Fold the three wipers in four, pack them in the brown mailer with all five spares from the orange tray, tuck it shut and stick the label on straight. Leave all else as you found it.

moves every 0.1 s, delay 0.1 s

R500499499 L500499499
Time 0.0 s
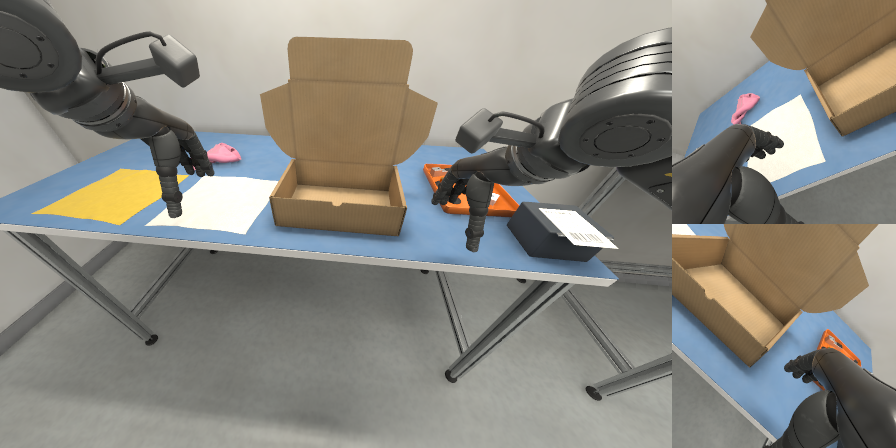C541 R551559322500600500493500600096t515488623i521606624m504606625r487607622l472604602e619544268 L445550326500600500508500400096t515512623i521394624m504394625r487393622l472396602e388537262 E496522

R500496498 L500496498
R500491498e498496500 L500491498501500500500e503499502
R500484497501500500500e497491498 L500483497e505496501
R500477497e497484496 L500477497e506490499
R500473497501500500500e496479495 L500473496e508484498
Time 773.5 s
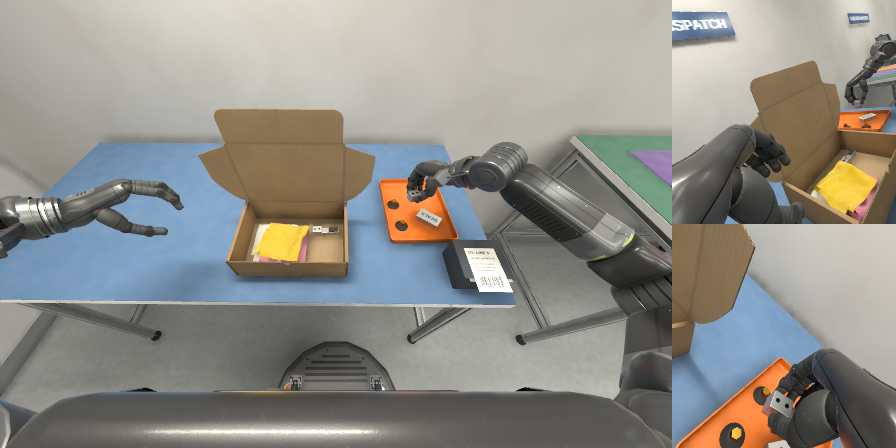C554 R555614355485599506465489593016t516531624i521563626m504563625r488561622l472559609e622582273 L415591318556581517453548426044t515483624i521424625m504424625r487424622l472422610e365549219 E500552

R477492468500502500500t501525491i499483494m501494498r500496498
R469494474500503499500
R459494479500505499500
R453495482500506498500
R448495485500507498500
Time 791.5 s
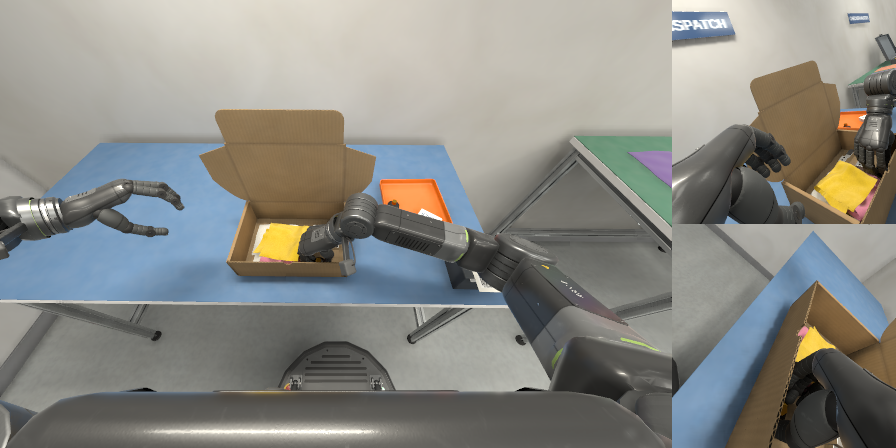C554 R489640319505600505400505508022t515528625i521565626m504565625r487566622l472568609e585598296 L416592318556581517453548426044t515483624i521424625m504424625r487424622l472422610e365549220 E500552

hold
hold
hold
R500490500
R500480500t500499500i500502500m500502501r500502500l500502500
R500471501
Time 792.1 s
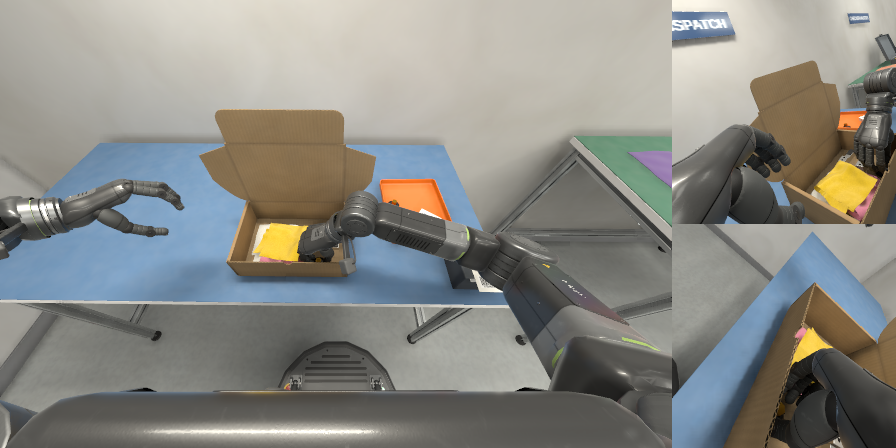C554 R489638319505600504400505508022t515528625i521565626m504565625r487566622l472568609e585597296 L416592318556581517453548426044t515483624i521424625m504424625r487424622l472422610e365549220 E500552

R502469502m500502500
R504463503
R507460506t500498500i500501500m500501500r500501500l500501500
R512466508m500501500
R516476510499501500500
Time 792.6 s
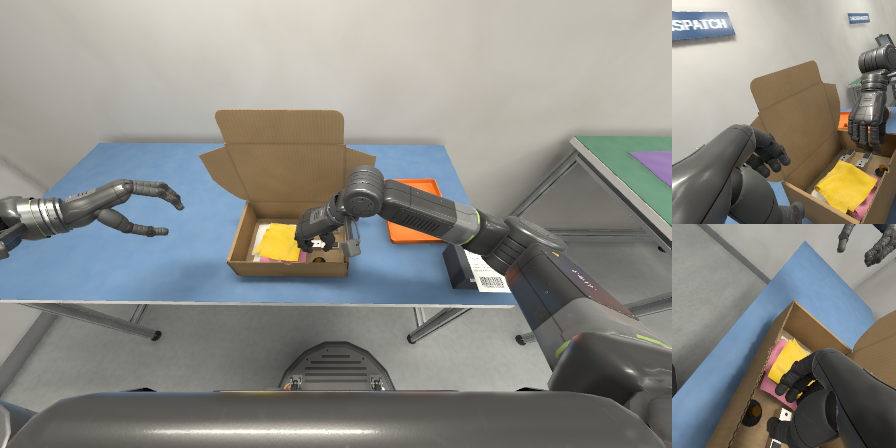C554 R490621320505600505400505508026t515527625i521567626m504567625r487568622l472570609e585590301 L416592318556581517453548426044t515483624i521424625m504424625r487424622l472422610e365549220 E500552

R526485513499504501500
R536490515498507502500
R546494517498509502500
R552496519498511503500
R553497522498513503500
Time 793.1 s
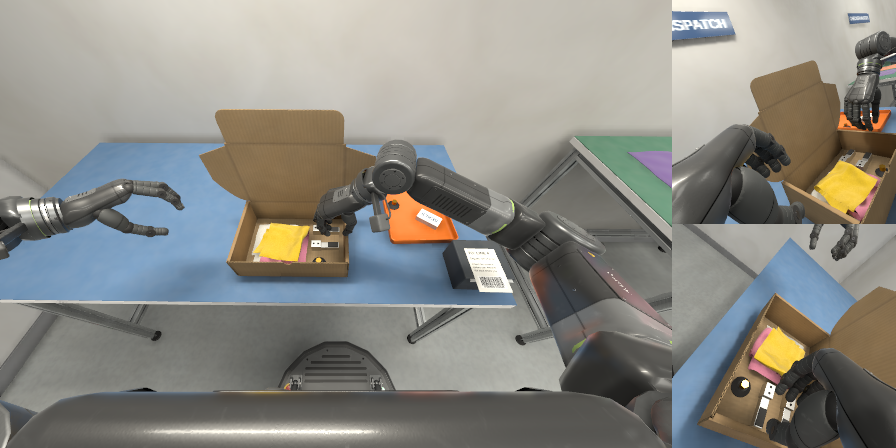C554 R504613326503600502401503516028t515525625i521568626m504568625r487568622l472570609e596586298 L416592318556581517453548426044t515483624i521424625m504424625r487424622l472422610e365549219 E500552

R552497524498514503500
R550499526498513501500
R549501527499513501500
R547504529499513501500
R546506531499513501500
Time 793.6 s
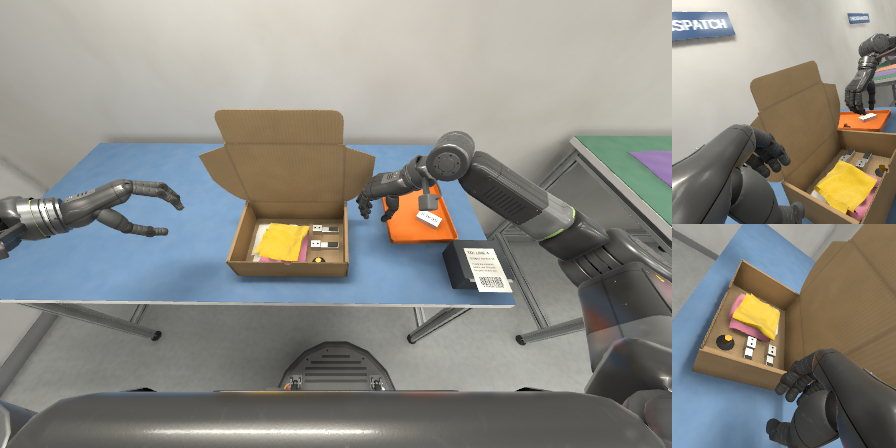C554 R528613338500600499407500537028t514525625i521568626m504568625r487568622l472570609e611583287 L416592318556581517453548426044t515483624i521424625m504424625r487424622l472422610e365549220 E500552

R541507533498512500500e509494493
R535508533499512500500
R525509533499511500500
R515511532500511500500
R507514530501509499500
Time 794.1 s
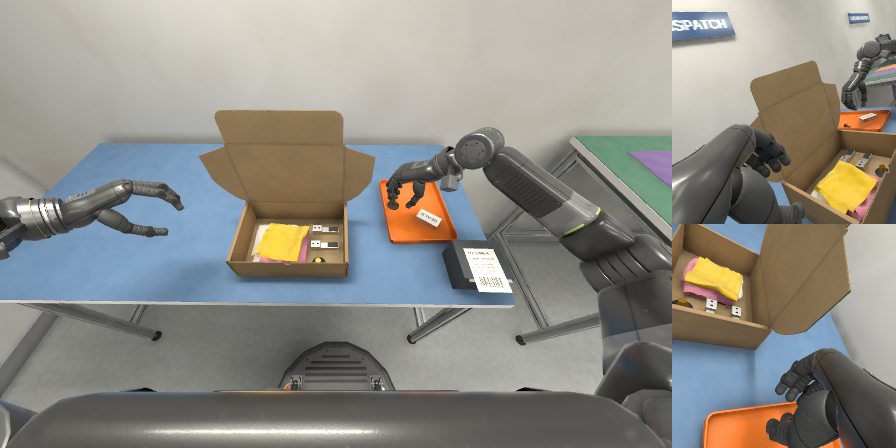C554 R546617354498600497417500556028t514525625i521568626m504568625r487568622l472570609e615581284 L415592318556581517453548426044t515483624i521424625m504424625r487424622l472422610e365549220 E500552

R504518528501508499500
R502521527501507499500
R501522525502507499500
R501522522502506498500
R502519519502505499500
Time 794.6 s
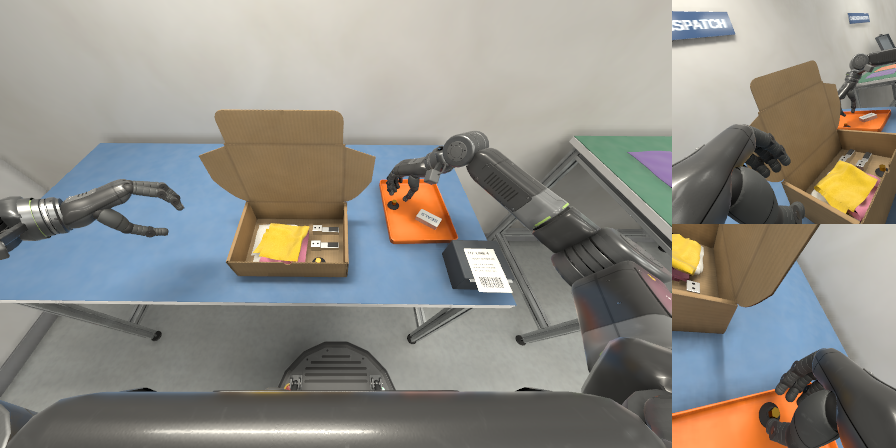C554 R548626368499600498425500567028t515525625i521568626m504568625r487568622l472570609e608585289 L415592318556581517453548426044t515483624i521424625m504424625r487424622l472422610e365549219 E500552

R501512512
hold
hold
hold
R502504499501504499500t500501500i500499500m500499500r501499500l500499500
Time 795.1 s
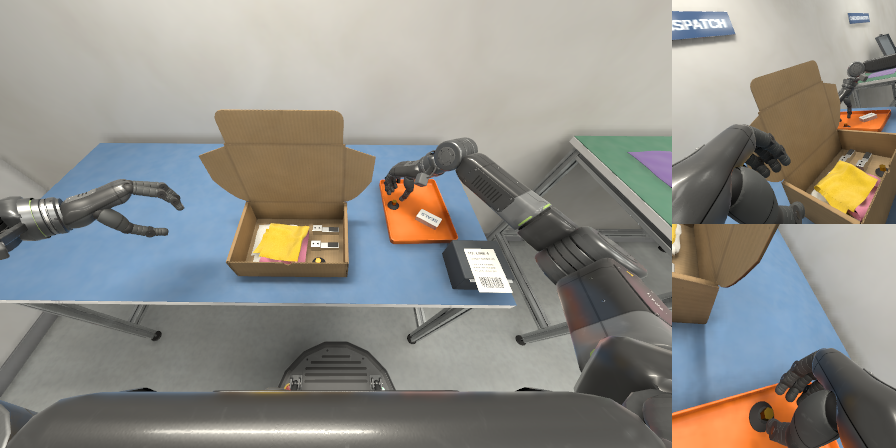C554 R548631374500600499428500570028t515525625i521568626m504568625r487568622l472570609e605587291 L416592318556581517453548426044t515483624i521424625m504424625r487424622l472422610e365549219 E500552

R502509500501506499500
R502515500500507500500r500499500
R502516500500505500500
R501516499
R501512500
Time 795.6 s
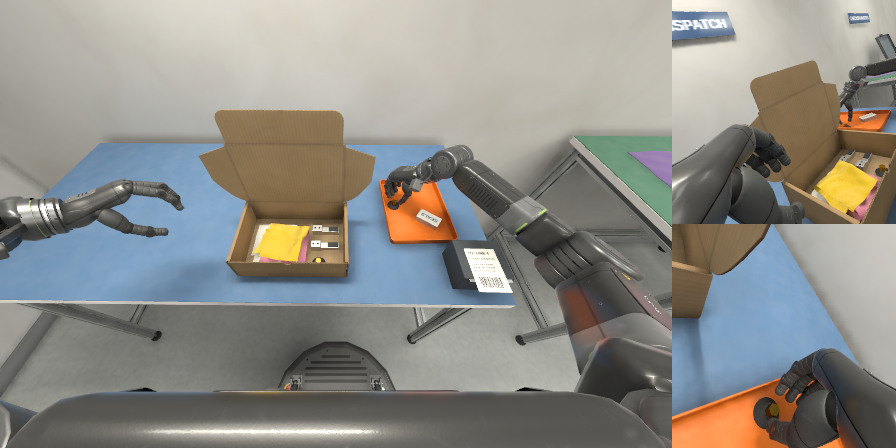C554 R549636374500600500434500575026t515526625i521567626m504567625r487567622l472570609e604589290 L415592318556581517453548426044t515483624i521424625m504424625r487424622l472422610e365549220 E500552

R501507500
hold
hold
hold
Rt500507500i500494500m500495500r500494500l500495500
hold
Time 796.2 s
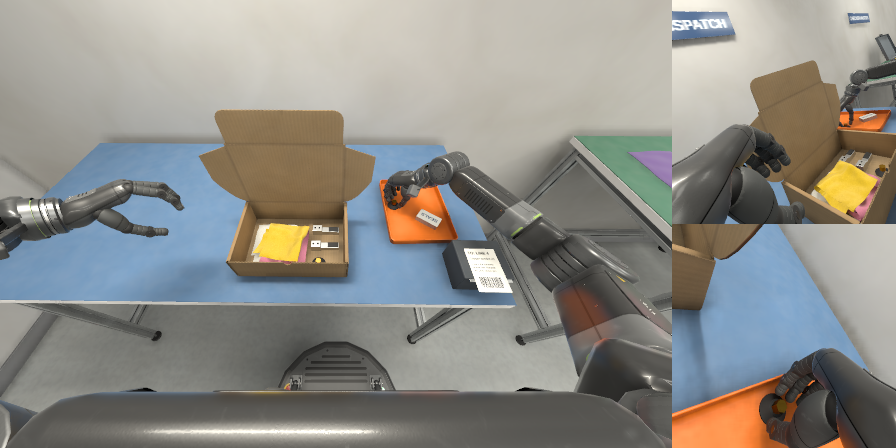C554 R549640374501600500435500576025t515526625i521567626m504567625r487567622l472569609e604590289 L416592318556581517453548426044t515483624i521424625m504424625r487424622l472422610e365549220 E500552

Rt500506500i500494500m500495500r500494500l501494500
Rt500506500i500494500m500495500r500494500l501494500
Rt500506500i500494500m500495500r500494500l500494500
Rt500502500i500499500m500495500r500494500l500494500
Rt501506498i499496498m500499499r500495500l500495500
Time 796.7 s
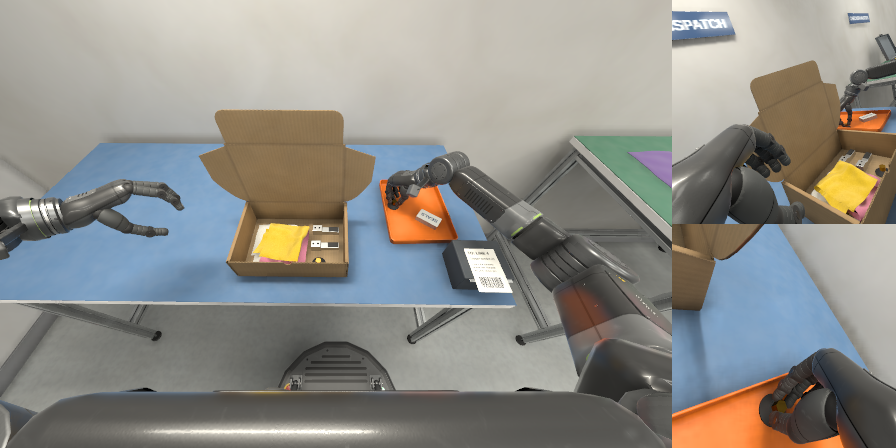C554 R549640374501600500435500576010t515534626i521559626m504559626r487557622l472559610e604590289 L416592318556581517453548426044t515483624i521424625m504424625r487424622l472422610e365549220 E500552

Rt501513495i499493497m501499498
Rt502519493i499489496m501497498
Rt502519493i499488496
Rt502517494m500495498
hold
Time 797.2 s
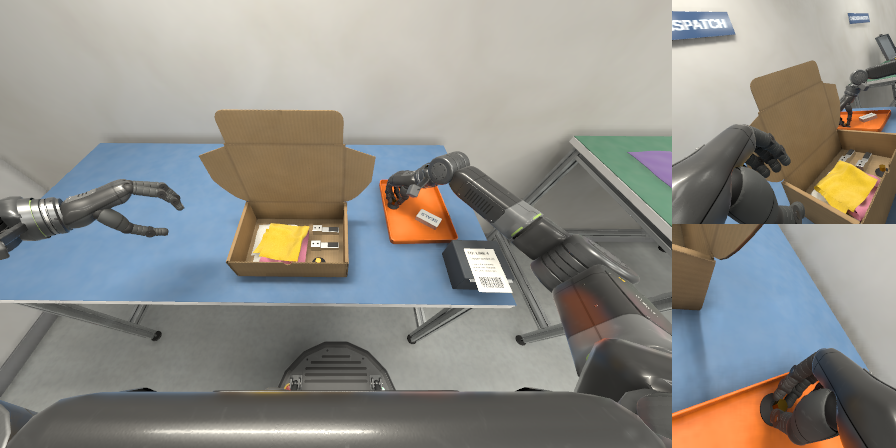C554 R549640374501600500435500576008t514537624i521560626m504559625r487553622l472555610e604590289 L416592318556581517453548426044t515483624i521424625m504424625r487424622l472422610e365549220 E500552

hold
R501490499
R501480499500500501500
R501472499e507487502
R501473497
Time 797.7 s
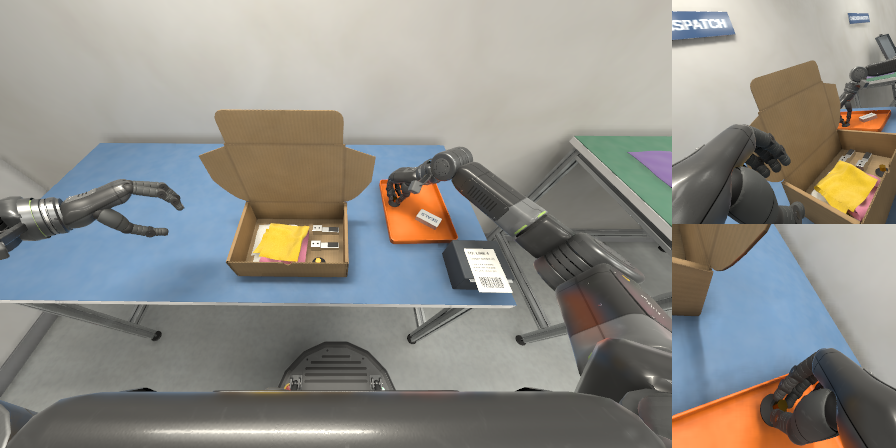C554 R549635374500600500435500576008t514537624i521559626m504559625r487553622l472555610e605589289 L416592318556581517453548426044t515483624i521424625m504424625r487424622l472422610e365549219 E500552

R501474492
R500477484
R499478474
R497479465
R495481460
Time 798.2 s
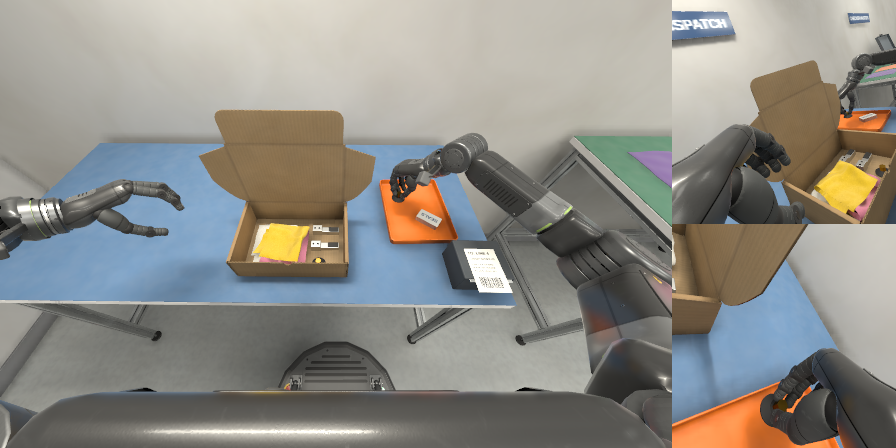C554 R549624366500600501435500576008t514537624i521559626m504559625r487553622l472555610e610584287 L416592318556581517453548426044t515483624i521424625m504424625r487424622l472422610e365549219 E500552

R493483459
R489486462
R484487466
R475488469
R467489471
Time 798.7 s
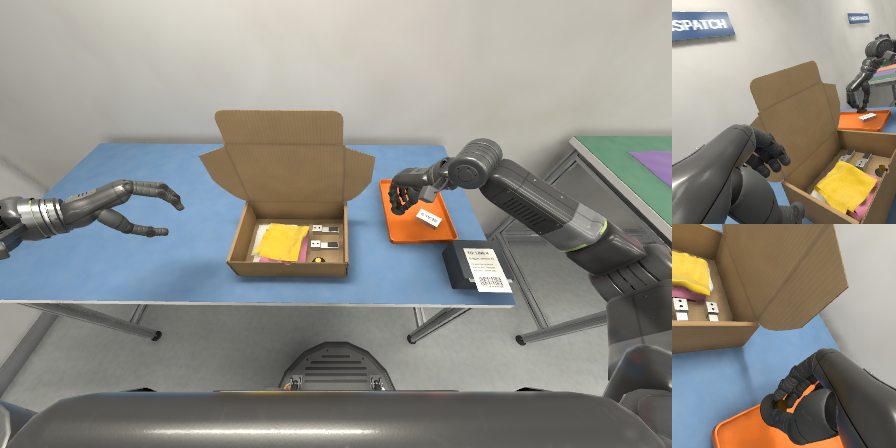C554 R543616348500600501435499576008t514537624i521559626m504559625r487553622l473555610e618582280 L415592318556581517453548426044t515483624i521424625m504424625r487424622l472422610e365549220 E500552

R458490473
R454492475e478506522
R451493478e472507526
R451495482e467508527
R451497487
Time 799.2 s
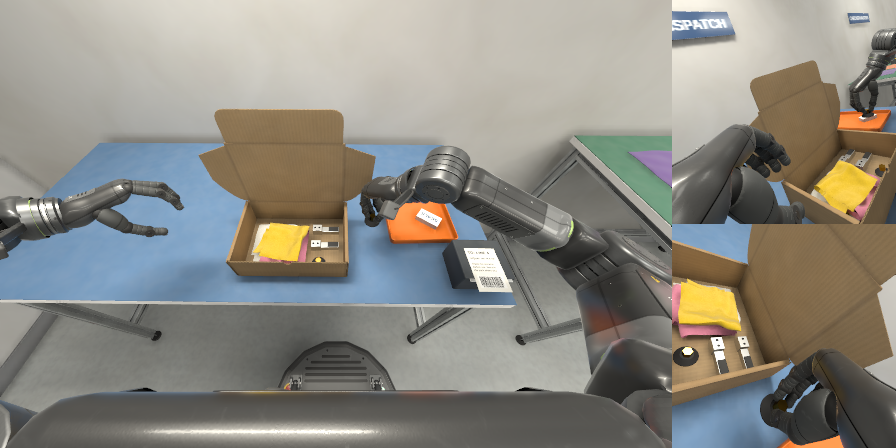C554 R522612335500600500435500576008t514537624i521559626m504559625r487553622l473555610e610584287 L416592318556581517453548426044t515483624i521424625m504424625r487424622l472422610e365549220 E500552

R452499489
R453500492
R453500493
R453501494
R453501495
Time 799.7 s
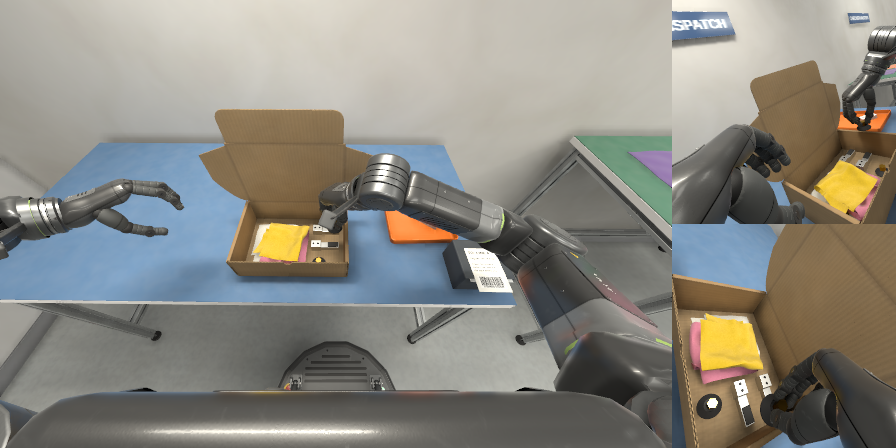C554 R498612330500600500435500576008t514537624i521559626m504559625r487553622l473555610e590589299 L416592318556581517453548426044t515483624i521424625m504424625r487424622l472422610e365549219 E500552

R454501496
R455501497
R457502497e458498509
R458504497e460498507
R460509498e462500503
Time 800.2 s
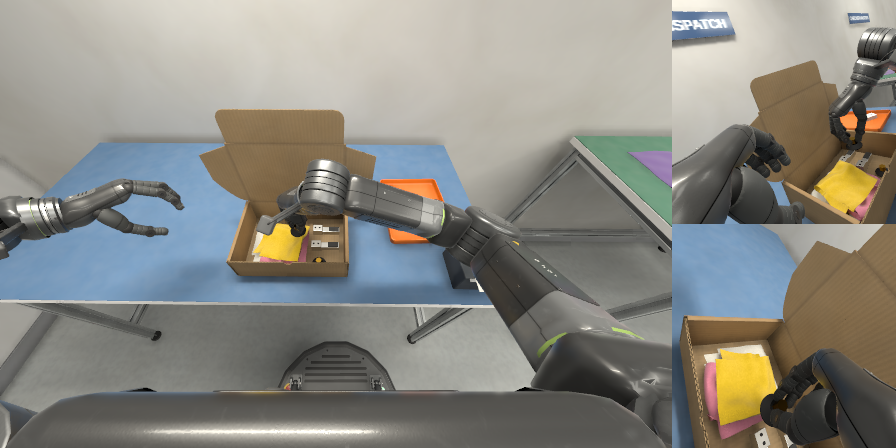C554 R477613328500600500435500576008t514537624i521559626m504559625r487553622l473555610e568590305 L416592318556581517453548426044t515483624i521424625m504424625r487424622l472422610e365549219 E500552

R460514498
R466517499
R474519499
R484520499
R492522499
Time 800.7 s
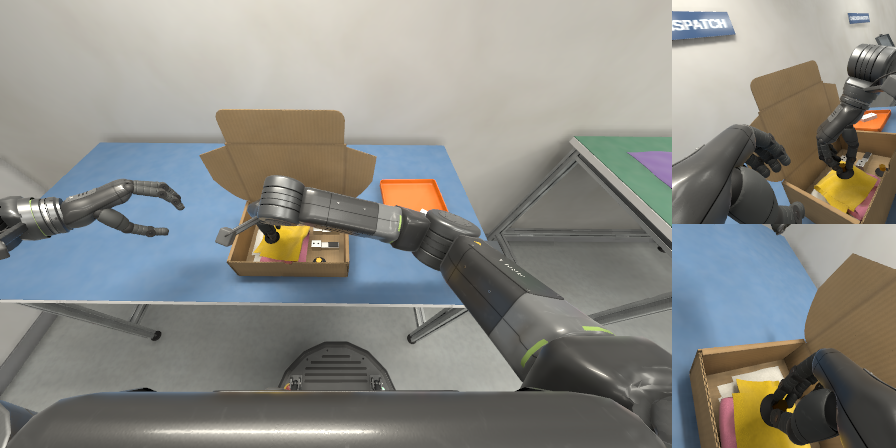C554 R458621328500600500435500576008t514537624i521559626m504559625r487553622l473555610e552591305 L416592318556581517453548426044t515483624i521424625m504424625r487424622l472422610e366549220 E500552

R497524500
R499523500
R500515500t503516495i500487496m500496499
hold
hold
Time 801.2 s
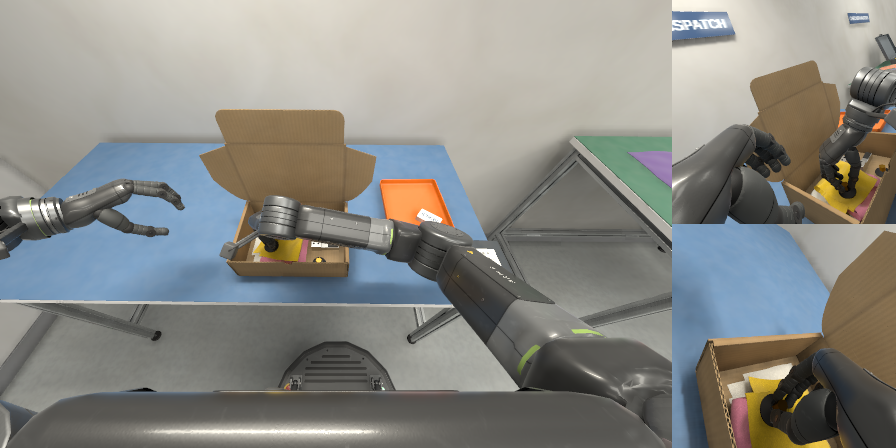C554 R456631327500600500434500576007t514537624i522559626m504559625r487553622l473555610e551596302 L416592318556581517453548426044t515483624i521424625m504424625r487424622l472422610e365549220 E500552

hold
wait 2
R501500500
R501503500
R501505500
R501505500
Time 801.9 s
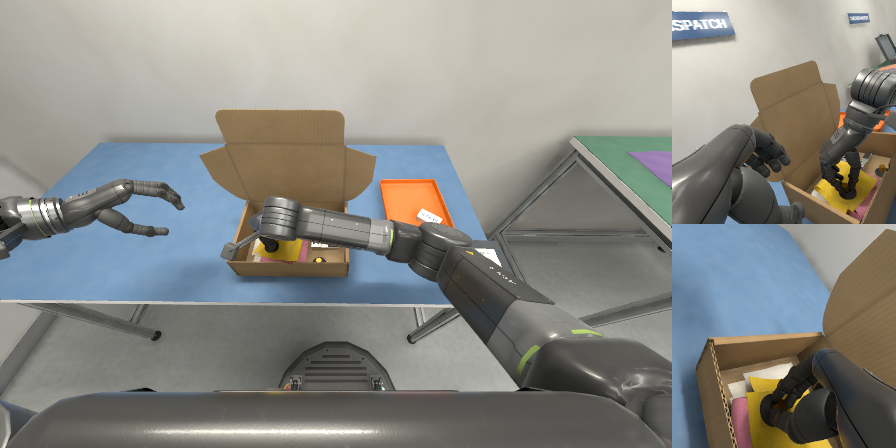C554 R456632328500600500435500576007t514537625i522558626m503559626r487553622l473555610e551597302 L416592318556581517453548426044t515483624i521424625m504424625r487424622l472422610e365549220 E500552

R501504500
R501503500
R501503500
R501502500
hold
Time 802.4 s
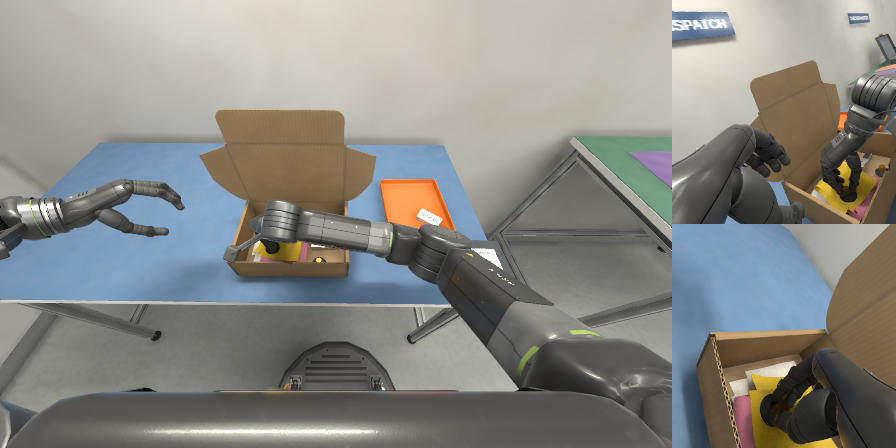C554 R456634328500600500435500576007t514537625i522558626m503559626r487553622l473555610e551598301 L416592318556581517453548426044t515483624i521424625m504424625r487424622l472422610e365549220 E500552

R501500500t504516494i498488495
hold
hold
hold
hold
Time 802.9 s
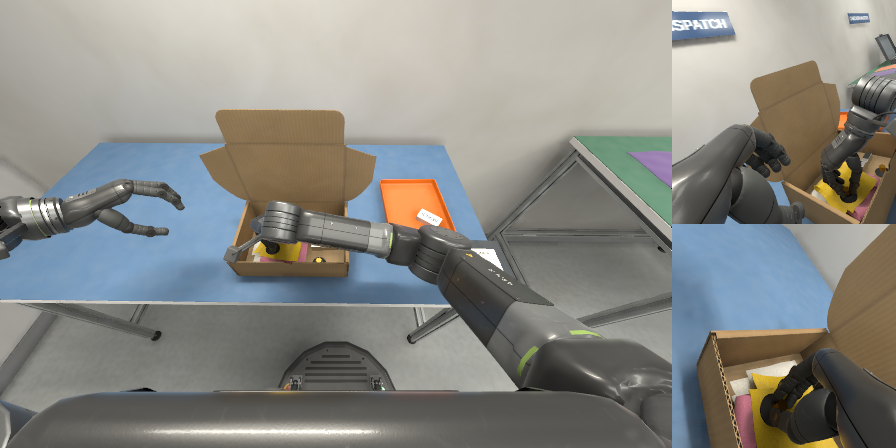C554 R456634328500600500435500576007t515537624i521559626m503559625r487553622l473555610e551598301 L416592318556581517453548426044t515483624i521424625m504424625r487424622l472422610e365549220 E500552

R501500499
R501501499t502512496i499490497m501497499
Rt501504499i500497499m500499500
Rt500499500i500501500m500501500r500501500l500501500
Rt500499500i500501500m500501500r500502500l500502500
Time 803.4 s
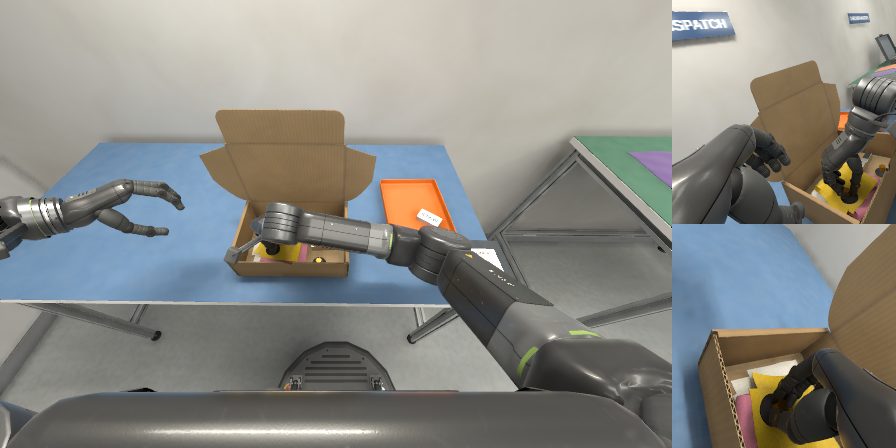C554 R456635327500600500435500576008t516536625i522560626m503559626r487553622l473555610e551598301 L416592318556581517453548426044t515483624i521424625m504424625r487424622l472422610e365549220 E500552

Rt500498500i500501500m500502500r500503500l500503500
Rt500498500i500502500m500503500r500503500l500503500
Rt500494499i500505499m500506499r500507500l500507500
Rr500509500l500507500
Rt500495500m500502500r500509500l500507500
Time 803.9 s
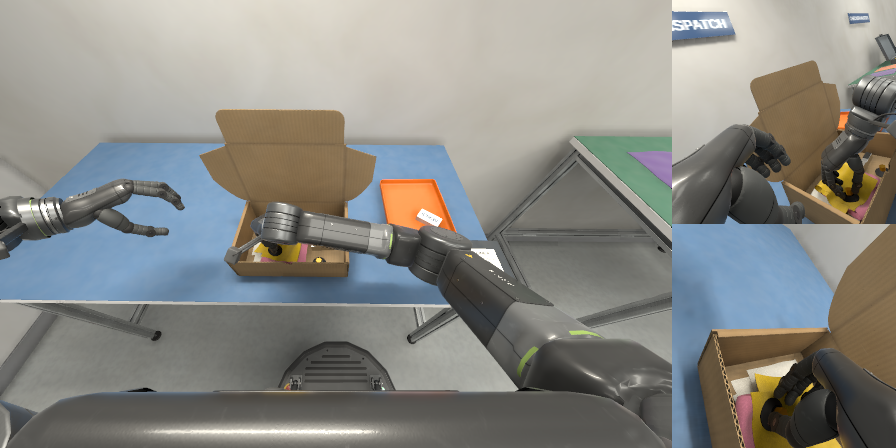C554 R456635327500600500435500576015t515533624i522563626m503563625r487557622l472560610e551598301 L416592318556581517453548426044t515483624i521424625m504424625r487424622l472422610e365549220 E500552

Ri499501500l500505500
hold
Ri500499500
hold
R501496500t500501500m501500500
R501493500
R500493500
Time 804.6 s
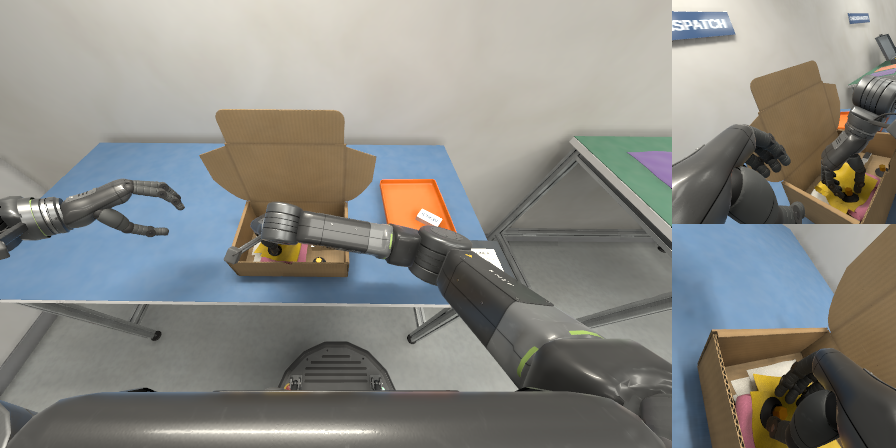C554 R456635327500600500435500576023t515528624i521565625m504565625r487566622l472568610e551598301 L416592318556581517453548426044t515483624i521424625m504424625r487424622l472422610e365549220 E500552

hold
hold
hold
R502489501t500498500i500502500m500502500r500502500l500502500e499493505
R502478501t500497500i500503500e499488508
R503471502t500492500i500508500m500508500r500507500l500508500
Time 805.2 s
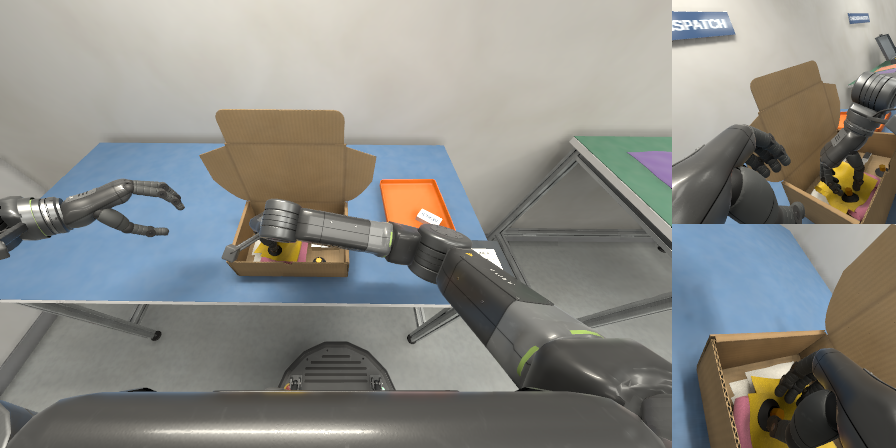C554 R456632327500600500435500576022t515528624i521566625m504566625r487567622l472568610e551597302 L416592318556581517453548426044t515483624i521424625m504424625r487424622l472422610e365549220 E500552

R505472501500501500500t500487500i500512500m500512500r500512500l500512500
R512473502500503500500t500487500i500512500m500513500r500512500l500512500
R521475503500506500500
R533477505500510500500r500504500
R542479504500514500500t500499500
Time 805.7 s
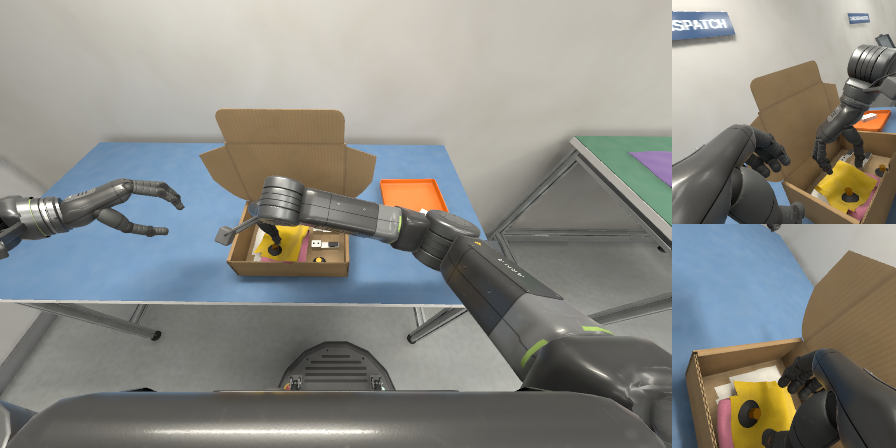C554 R459620328500600500437500577050t515514625i521579625m504580626r487580622l472582610e553591305 L416592318556581517453548426044t515483624i521424625m504424625r487424622l472422610e366549219 E500552

R546485504500515500500
R547491504500514499500e529498499
R547495504499513499500e532499497
R548496504499513500500e533500494
R551498503499513500500e535502491
